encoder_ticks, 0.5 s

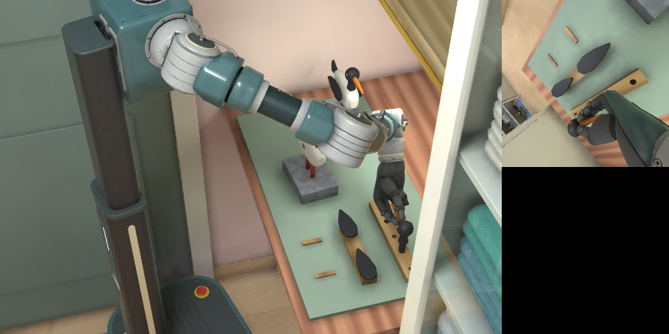R joints 62 44 -100 76 55 -96 -46, 444 -400 916, -15 -97 -20, -21 23 -95, 3, tips 15 37 124, 24 53 125, 6 57 126, -10 43 56, -22 42 51. Torso joints 852. Base. Camera -392 -1345 2290, 31 64 -70, 88 -47 -3
2756,2546,911,2916,2677,954,1530,3,15,37,124,24,53,125,6,57,126,-10,43,56,-22,42,51,852,0,0,2048

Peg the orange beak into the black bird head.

2743,2533,910,2891,2672,970,1528,0,14,50,120,22,50,124,6,50,122,-10,43,56,-21,41,51,852,0,0,2048
